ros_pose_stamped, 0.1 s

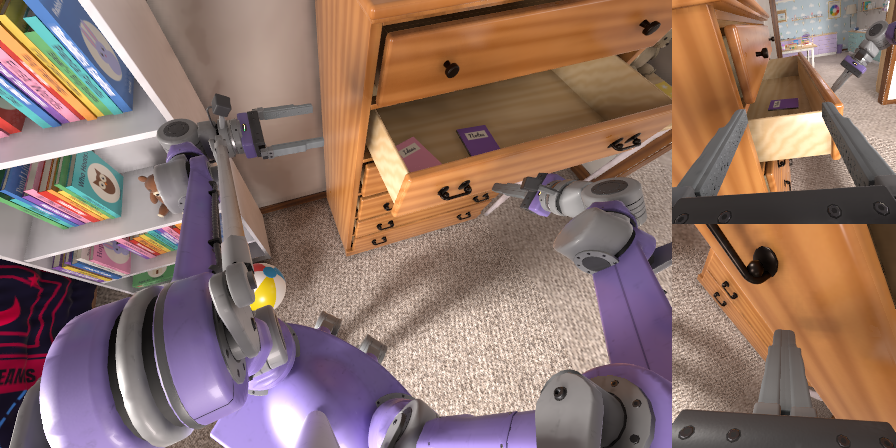R 530 -164 281, 47 47 -74, 85 -2 53, 0. L 349 260 450, 70 -71 -7, -72 -70 -4, 80. Camera 13 29 832, 39 20 -90, 47 -89 0
right_pose: {position: {x: 0.5304, y: -0.1644, z: 0.2811}, orientation: {x: 0.618, y: 0.701, z: 0.357, w: 0.021}}
right_gripper: {position: 0.0000}
left_pose: {position: {x: 0.3494, y: 0.2597, z: 0.4504}, orientation: {x: 0.668, y: -0.298, z: 0.634, w: 0.251}}
left_gripper: {position: 0.0800}

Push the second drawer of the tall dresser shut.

right_pose: {position: {x: 0.5435, y: -0.1508, z: 0.2811}, orientation: {x: 0.618, y: 0.701, z: 0.357, w: 0.021}}
left_pose: {position: {x: 0.3497, y: 0.2597, z: 0.4503}, orientation: {x: 0.668, y: -0.298, z: 0.634, w: 0.251}}
